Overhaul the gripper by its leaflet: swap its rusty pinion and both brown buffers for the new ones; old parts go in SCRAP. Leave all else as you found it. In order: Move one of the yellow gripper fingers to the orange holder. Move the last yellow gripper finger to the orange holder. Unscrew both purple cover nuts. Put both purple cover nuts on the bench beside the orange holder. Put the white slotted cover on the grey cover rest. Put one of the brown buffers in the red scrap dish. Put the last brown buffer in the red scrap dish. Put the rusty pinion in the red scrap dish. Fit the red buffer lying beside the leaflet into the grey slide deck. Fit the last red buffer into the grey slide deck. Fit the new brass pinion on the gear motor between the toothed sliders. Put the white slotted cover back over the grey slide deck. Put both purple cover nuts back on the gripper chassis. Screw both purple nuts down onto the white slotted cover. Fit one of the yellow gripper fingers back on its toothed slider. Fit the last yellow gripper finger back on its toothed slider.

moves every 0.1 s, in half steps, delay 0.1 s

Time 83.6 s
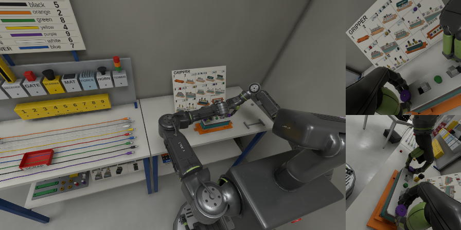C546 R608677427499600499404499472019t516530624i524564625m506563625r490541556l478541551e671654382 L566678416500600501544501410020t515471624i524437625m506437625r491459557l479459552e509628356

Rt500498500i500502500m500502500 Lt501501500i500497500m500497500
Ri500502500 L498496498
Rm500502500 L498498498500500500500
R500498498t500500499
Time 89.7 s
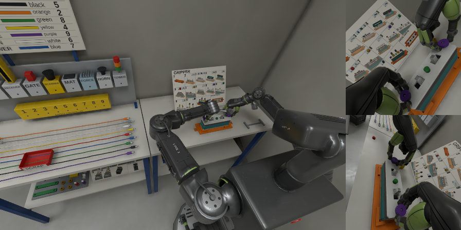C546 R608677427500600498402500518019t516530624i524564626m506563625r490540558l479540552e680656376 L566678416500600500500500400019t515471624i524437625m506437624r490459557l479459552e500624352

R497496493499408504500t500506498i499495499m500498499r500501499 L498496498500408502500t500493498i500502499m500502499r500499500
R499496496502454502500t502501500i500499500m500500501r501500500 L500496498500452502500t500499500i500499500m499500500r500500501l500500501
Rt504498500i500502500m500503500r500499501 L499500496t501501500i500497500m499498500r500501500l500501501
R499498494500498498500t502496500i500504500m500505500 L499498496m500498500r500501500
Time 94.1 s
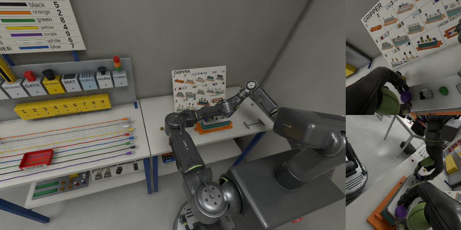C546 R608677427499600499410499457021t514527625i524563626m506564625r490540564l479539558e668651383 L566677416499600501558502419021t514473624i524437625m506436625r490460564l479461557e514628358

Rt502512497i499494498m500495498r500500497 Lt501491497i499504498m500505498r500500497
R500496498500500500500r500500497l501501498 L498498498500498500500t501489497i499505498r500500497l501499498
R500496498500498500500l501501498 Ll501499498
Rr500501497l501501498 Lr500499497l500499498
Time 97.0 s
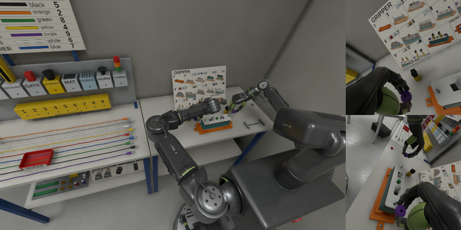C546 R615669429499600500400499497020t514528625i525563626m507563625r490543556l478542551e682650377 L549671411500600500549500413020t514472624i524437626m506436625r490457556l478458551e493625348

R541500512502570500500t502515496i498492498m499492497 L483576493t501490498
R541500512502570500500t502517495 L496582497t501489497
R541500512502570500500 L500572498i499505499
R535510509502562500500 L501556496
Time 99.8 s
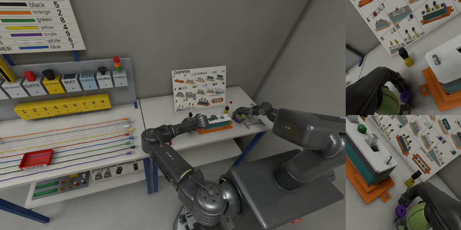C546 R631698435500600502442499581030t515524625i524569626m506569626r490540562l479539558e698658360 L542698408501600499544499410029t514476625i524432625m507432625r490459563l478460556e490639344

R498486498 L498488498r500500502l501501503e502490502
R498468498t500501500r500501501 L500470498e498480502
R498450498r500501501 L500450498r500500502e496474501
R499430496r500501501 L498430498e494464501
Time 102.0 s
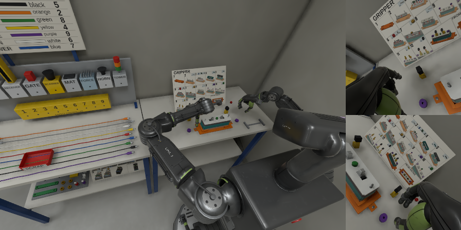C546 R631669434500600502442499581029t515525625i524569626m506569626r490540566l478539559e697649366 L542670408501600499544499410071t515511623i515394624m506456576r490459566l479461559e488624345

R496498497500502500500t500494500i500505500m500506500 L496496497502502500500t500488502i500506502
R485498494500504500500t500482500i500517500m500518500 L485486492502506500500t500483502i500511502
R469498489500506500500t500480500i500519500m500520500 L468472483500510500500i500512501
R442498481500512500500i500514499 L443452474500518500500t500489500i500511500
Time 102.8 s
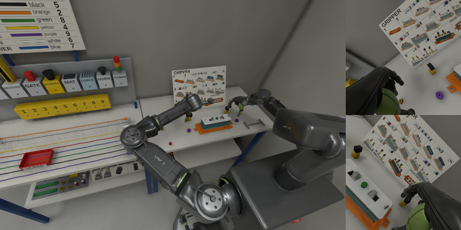C546 R612670428500600501455499589070t515504625i524589625m506589626r490540566l478539559e686653373 L528658402501600500529500404035t515487625i515417625m506457574r490459566l479461559e476620332

R403502472500522500500 L498496498t500491500i500512500
R413504473500520500500 Lt500492500i500512500
R427508475500516500500 Lt500491500i500512500
R452510483500510500500 Lt500498500i500504500
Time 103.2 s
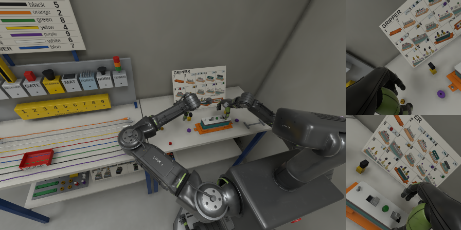C546 R592671422500600500470500595070t515504625i524589625m506589626r490540566l478539559e667657382 L527658402501600500528500404016t515475625i515431626m506457574r490459566l479461559e474619330

R477508491 Lt501494498i501507498m500499499r500500499l500500499
R495504495500502500500 Lt500496500i500504500m500499500r500501500l500500501
R500500498 Lt500496500l500500501
Li500501501m500500501r500500501
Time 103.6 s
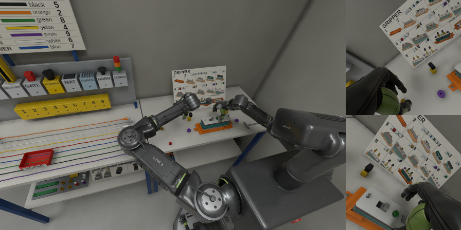C546 R587673421500600500474500596070t515504625i524589625m506589626r490540566l478539559e661658383 L527658402501600500528500404007t515469624i515439625m506456573r490460566l479461560e474619330

Lt500497499i500504499l500500499
Lt500499500i500500499l500500499
Li500499500
R502498498 L502498498
hold
R502498498 L502498500
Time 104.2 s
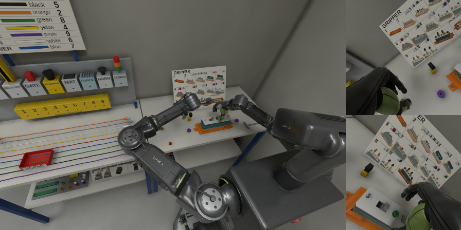C546 R587673421500600500473500596070t515504625i524589625m506589626r490540566l478539559e661658383 L527658402501600500528500404005t515467624i516439625m506456574r490460566l478461559e474619330

hold
hold
R500500498t500499499i500499500m500499499
R500504498t500502500i500498500
R502510498t501510500i500494500m500495499r500500498l501500499
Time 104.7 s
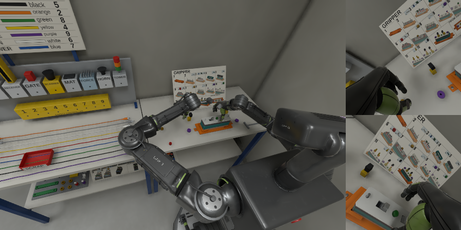C546 R587673421500600500473500596070t515504625i524589625m506589626r490540566l478539559e661658383 L527658402501600500528500404005t515467624i516439625m506456574r490460566l478461559e474619330

R502520500t500501500i500500501m501500500r500500501l501500500e507504495
R502528500500502500500r500500501e507508493
R502530498i500503500m500502501e505512493
R500526498t500498500
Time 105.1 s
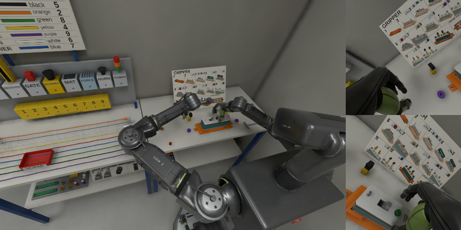C546 R587677421500600500474500597065t515507625i524587626m507588625r490540566l479539559e662660382 L527658402501600500528500404005t515467624i516439625m506456574r490460566l478461559e474619330

R500516498
R500508498
hold
hold
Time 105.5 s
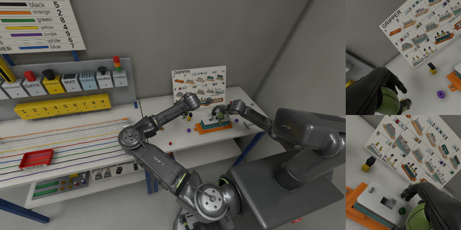C546 R587682421500600500474500597068t515505624i524588625m506588626r490540566l479539559e663662381 L527658402501600500528500404005t515467624i516439625m506456574r490460566l478461559e474619330

Rt500505500i500495500m500495500
hold
Ri500495500m500495500
Rt500504500i500495500m500495500
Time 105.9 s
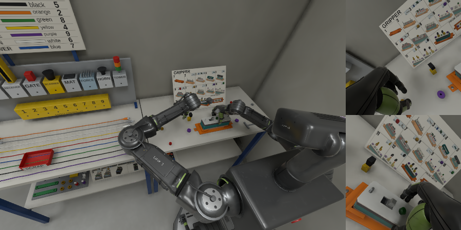C546 R587682421500600500474500597060t515509624i524584625m506584626r490540566l479539559e663662381 L527658402501600500528500404005t515467624i516439625m506456574r490460566l478461559e474619330

Rt500504500i500495500m500495500
Rt500504500i500495500m500494500
Rt500499500i500495500m500498500
Rt500504500i500498500m500497499
Rt501514499i499495499m500494498r500500497l500500498
Rt502524497i499491499m500490497
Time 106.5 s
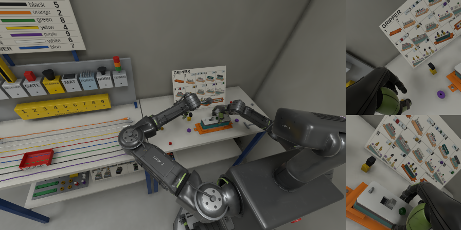C546 R587682421500600500474500597054t515510625i524579626m506579626r490540566l479539559e663662381 L527658402501600500528500404005t515467624i516439625m506456574r490460566l478461559e474619330

Rt502524496i499490498m500489497r500500497l500500497
Rt502525495i499488498m500488497r500500497
Rm500487497r500500497l501500498
Rt501524496r500500497l501501498
Rr500500497l501501498
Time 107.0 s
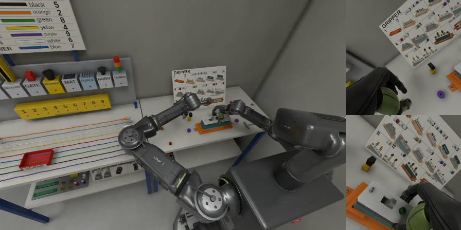C546 R587682421500600500474500597051t515513624i523578625m507579625r490540561l479540556e663662381 L527658402501600500528500404005t515467624i516439625m506456574r490460566l478461559e474619330

hold
Rr500501497l500500498
hold
Rt502524496l500500498
hold
R500496498r499501499l500501499
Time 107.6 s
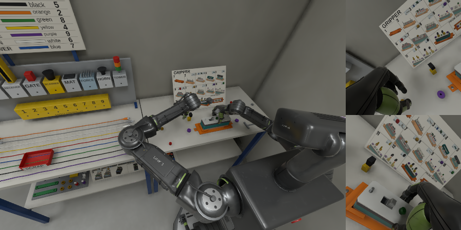C546 R587682421500600500474500597051t515513624i523578625m507578625r490541557l479540552e663662381 L527658402501600500528500404005t515467624i516439625m506456574r490460566l478461559e474619330

R500494498
R500490498
R500486498m499488497r500502499l500501499
R500486498
R500486498
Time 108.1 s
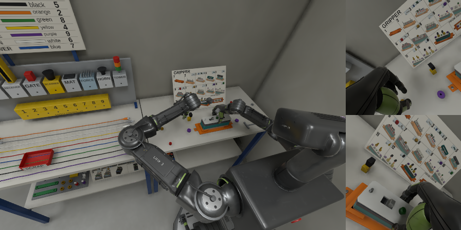C546 R587680421500600500474500597051t515513624i523578625m507579625r490542556l478542551e663661381 L527658402501600500528500404005t515467624i516439625m506456574r490460566l478461559e474619330

R500486498
R500484498
R502484498
R502486498
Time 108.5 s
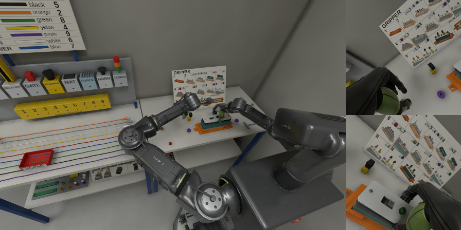C546 R587678421500600500474500597051t515513624i523578625m506579625r490543556l478542551e662660382 L527658402501600500528500404005t515467624i516439625m506456574r490460566l478461559e474619330

R500488498
R500488498
R500488498
R500490498
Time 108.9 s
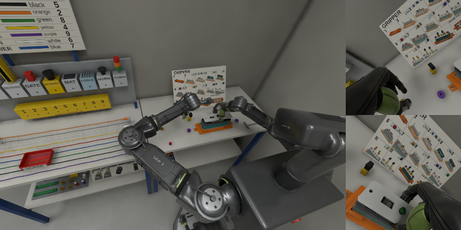C546 R587675421500600500474500597051t515513624i523578625m506579625r490543556l478542551e662659382 L527658402501600500528500404005t515467624i516439625m506456574r490460566l478461559e474619330

hold
R502496498
hold
hold
R500492498
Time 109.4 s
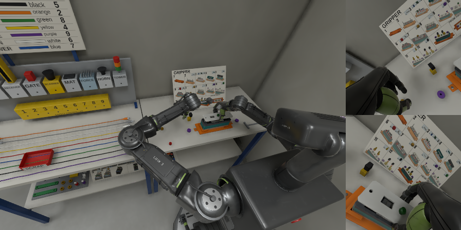C546 R587674421500600500474500597051t515513624i523578625m506579625r490543556l478542551e661659383 L527658402501600500528500404005t515467624i516439625m506456574r490460566l478461559e474619330

R506486499
R524482501
R548480505
R576486507
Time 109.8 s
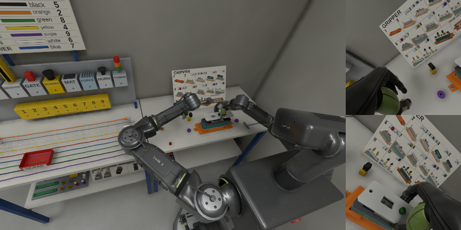C546 R589672421500600500474500597051t515513624i523578625m506578625r490543556l478542551e663658383 L527658402501600500528500404005t515467624i516439625m506456574r490460566l478461559e474619330

R598492508 L504498499
R608496510500498500500 L516500502
R610496510e594478451 L533504507
R610498510t500524496e591472447 L562512517
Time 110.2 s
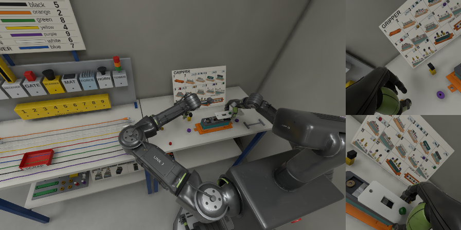C546 R609671424500600501474500596051t515513624i523578625m506578625r490543556l478542551e680656376 L529658402501600500527500404005t515467624i516439625m506456574r490460566l478461559e475619331

R609496512e587466442 L587518527
R609498512e575468440 L601520531
R610496510e570462437 L605520531502498500500
R608496508e564452437 L605522531
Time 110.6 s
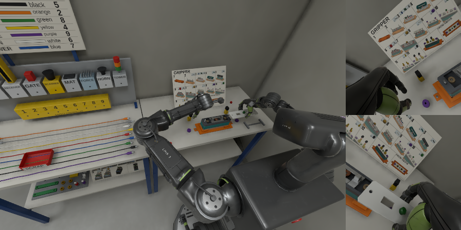C546 R630670426501600501473500596051t514513624i523578625m506579625r490543556l478542551e699649363 L543661407501600500528499404005t515467624i516439625m506456574r490460566l478461559e487620343

R604496507500498500500 L601522531502500500500
R596504508 L585528525
R582516508 L564536517
R552540504502500498500 L535544509
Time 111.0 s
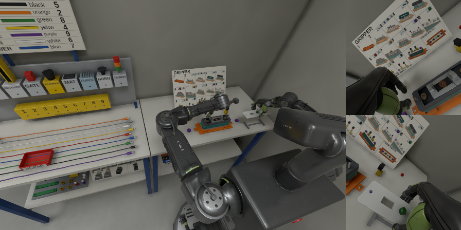C546 R655671429501600500472500596051t514513624i523578625m506579625r490543556l478542551e712638350 L567667415500600500528500404005t515467624i516439625m506456574r490460566l478461559e506622355

R524564500 L512546502
R507576497 L500536498
R502574498 L496520497502500498500e500504500
R500562498t502524496 L498506498e500496500
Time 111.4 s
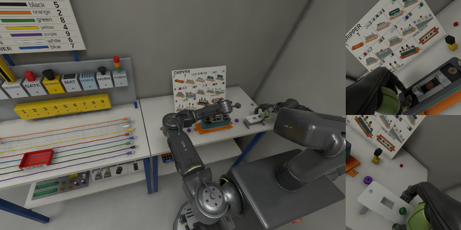C546 R663684430501600501472500596051t514513624i523578625m506579625r490543556l478542551e714634345 L572677417500600500528500404005t515467624i516439625m506456574r490460566l478461559e511628357

R499548496 Le502502500
R499528496
R498514498
R498504498
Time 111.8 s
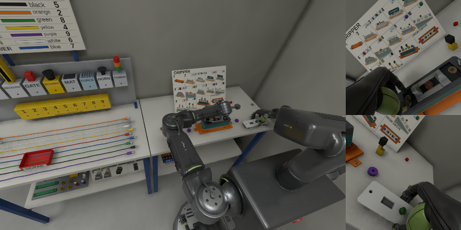C546 R663695430501600501472499596051t514513624i523578625m506579625r490543556l478542551e714637345 L572678417501600501528501404005t515467624i516439625m506456574r490460566l478461559e511628357

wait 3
L498498498
hold
R496496497 L496498497
hold
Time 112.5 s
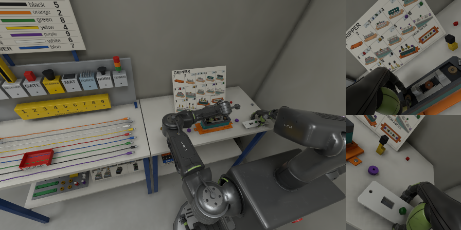C546 R663696430501600501472499596051t514513624i523578625m506579625r490543556l478542551e714638345 L572678417501600501528501404005t515467624i516439625m506456574r490460566l478461559e511628357

hold
L498498498
hold
Rt503524496
R498500498
R498504498
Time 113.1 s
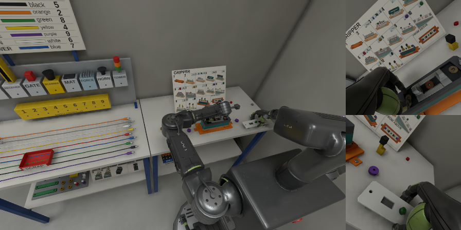C546 R663696430501600501472499596051t514513624i523578625m506579625r490543556l478542551e714638345 L572678417501600501528501404005t515467624i516439625m506456574r490460566l478461559e510628357

R500506498
R500506498500500498500
hold
R498496498500500500500
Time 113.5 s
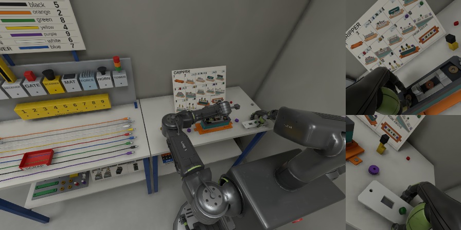C546 R663697430501600501472499596051t516513624i523578625m506578625r490543556l478542551e714638345 L572678417501600501528501404005t515467624i516439625m506456574r490460566l478461559e510628357

hold
hold
hold
hold
hold
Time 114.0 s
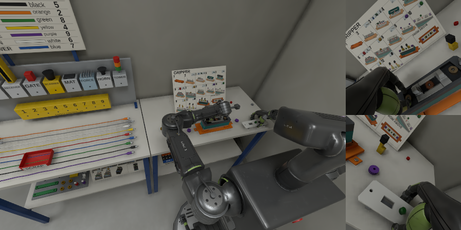C546 R663697430501600501472499596051t516513624i523578625m506578625r490543556l478542551e714638345 L572678417501600501528501404005t515467624i516439625m506456574r490460566l478461559e510628357

Rt500512499i500494500m500494499
Rt501500500i500499500m500499500
Rt500498500i500502500m500502500
Rt500496500i500504500m500504500
Rt500492500i500510500m500510500r500499502l500499501
Rr500496504l501497503
Rt500497500i500505500m500505500r500499505l500499504
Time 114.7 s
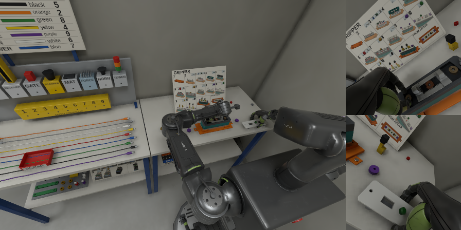C546 R663697430501600501472499596061t516508625i524583625m506583625r490543556l478542551e714638345 L572678417501600501528501404005t515467624i516439625m506456574r490460566l478461559e510628357

Rr500499503l501498504
Rr500501505l501499506
Rt499501500
R498496498l500500503
